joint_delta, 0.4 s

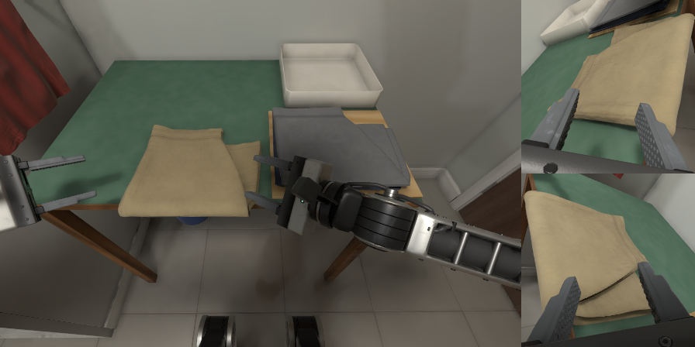R joints 28 47 -66 134 6 -32 -5, 362 6 883, 55 78 -30, 70 -24 67, 57. L joints 50 99 -89 111 11 41 7, 364 322 881, 55 -77 -30, -71 -25 -66, 56. Torso joints 355. Base. Head 0 53. Camera 114 0 1220, 61 0 -79, 0 -100 0

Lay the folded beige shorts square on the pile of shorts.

R355504512513260538444503 L526521365531636527139503 B500500500 E501499
